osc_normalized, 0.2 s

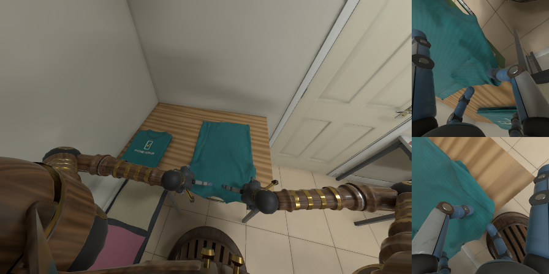R 417 -173 849, 43 -1 -90, -90 6 -43, 50, tips 0 -35 179, 144 0 159, 0 35 179, -146 0 158. L 429 187 848, 43 -1 -90, -90 4 -43, 50, tips 0 35 179, 140 0 163, 0 -35 179, -143 0 160. Base. Head 11 49. Camera 111 15 1626, 64 12 -76, 18 -98 0

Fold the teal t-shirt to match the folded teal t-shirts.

[0.030, -0.045, 0.109, 0.026, 0.136, -0.039, 0.49, 0.000, 0.000, 0.000, 0.000, 0.000, 0.000, 0.000, 0.000, 0.000, 0.000, 0.000, 0.000, 0.038, 0.039, 0.109, 0.011, 0.133, -0.027, 0.49, 0.000, 0.000, 0.000, -0.006, 0.000, 0.005, 0.000, 0.000, 0.000, -0.011, 0.000, -0.009, 0.000, 0.000, 0.000, 0.000, 0.000]
